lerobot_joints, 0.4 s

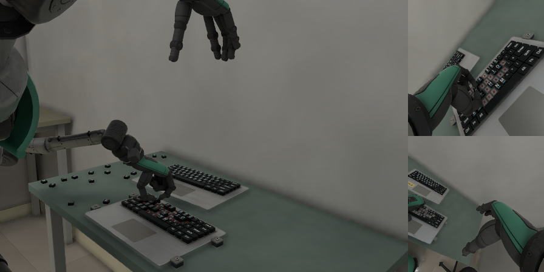R joints 10 123 29 115 113 -72 39, 418 -264 454, 0 0 -100, 100 0 0, 96, tips 15 -12 123, 21 106 124, 4 106 125, -13 107 122, -28 104 102. L joints 45 21 -58 100 20 -75 43, 511 -12 43, 1 -1 -100, -96 29 -1, 4, tips 18 -32 107, 19 -58 109, 6 -44 69, -10 -41 62, -21 -40 56. Torso joints 269. Base. Camera -89 -810 500, 67 69 -26, 72 -69 2
{"right_j1.pos": 10.3, "right_j2.pos": 123.3, "right_j3.pos": 29.3, "right_j4.pos": 115.1, "right_j5.pos": 113.0, "right_j6.pos": -72.1, "right_j7.pos": 38.8, "right_grip.pos": 100, "right_thumb_x.pos": 14.9, "right_thumb_y.pos": -12.0, "right_thumb_z.pos": 123.1, "right_index_x.pos": 21.1, "right_index_y.pos": 105.6, "right_index_z.pos": 124.2, "right_middle_x.pos": 3.9, "right_middle_y.pos": 106.3, "right_middle_z.pos": 125.3, "right_ring_x.pos": -12.5, "right_ring_y.pos": 106.7, "right_ring_z.pos": 121.6, "right_little_x.pos": -28.1, "right_little_y.pos": 104.4, "right_little_z.pos": 102.2, "left_j1.pos": 45.4, "left_j2.pos": 21.2, "left_j3.pos": -57.8, "left_j4.pos": 100.0, "left_j5.pos": 19.7, "left_j6.pos": -74.9, "left_j7.pos": 42.9, "left_grip.pos": 4, "left_thumb_x.pos": 17.6, "left_thumb_y.pos": -31.8, "left_thumb_z.pos": 107.0, "left_index_x.pos": 18.5, "left_index_y.pos": -58.2, "left_index_z.pos": 108.9, "left_middle_x.pos": 6.4, "left_middle_y.pos": -43.7, "left_middle_z.pos": 69.3, "left_ring_x.pos": -9.8, "left_ring_y.pos": -41.1, "left_ring_z.pos": 61.8, "left_little_x.pos": -21.4, "left_little_y.pos": -40.2, "left_little_z.pos": 55.8, "t1.pos": 268.6, "forward.pos": 0.0, "left.pos": 0.0, "turn_left.pos": 0.0}

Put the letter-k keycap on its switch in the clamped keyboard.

{"right_j1.pos": 10.3, "right_j2.pos": 123.4, "right_j3.pos": 29.4, "right_j4.pos": 115.1, "right_j5.pos": 113.1, "right_j6.pos": -72.1, "right_j7.pos": 38.9, "right_grip.pos": 100, "right_thumb_x.pos": 14.9, "right_thumb_y.pos": -12.0, "right_thumb_z.pos": 123.1, "right_index_x.pos": 21.1, "right_index_y.pos": 105.6, "right_index_z.pos": 124.2, "right_middle_x.pos": 3.9, "right_middle_y.pos": 106.3, "right_middle_z.pos": 125.3, "right_ring_x.pos": -12.6, "right_ring_y.pos": 106.7, "right_ring_z.pos": 121.6, "right_little_x.pos": -28.2, "right_little_y.pos": 104.3, "right_little_z.pos": 102.2, "left_j1.pos": 45.8, "left_j2.pos": 4.7, "left_j3.pos": -61.4, "left_j4.pos": 87.6, "left_j5.pos": 4.3, "left_j6.pos": -84.4, "left_j7.pos": 60.6, "left_grip.pos": 1, "left_thumb_x.pos": 17.5, "left_thumb_y.pos": -32.6, "left_thumb_z.pos": 105.5, "left_index_x.pos": 19.2, "left_index_y.pos": -54.1, "left_index_z.pos": 106.7, "left_middle_x.pos": 6.3, "left_middle_y.pos": -43.7, "left_middle_z.pos": 69.5, "left_ring_x.pos": -9.9, "left_ring_y.pos": -40.8, "left_ring_z.pos": 62.1, "left_little_x.pos": -21.0, "left_little_y.pos": -39.7, "left_little_z.pos": 56.1, "t1.pos": 268.6, "forward.pos": 0.0, "left.pos": 0.0, "turn_left.pos": 0.0}
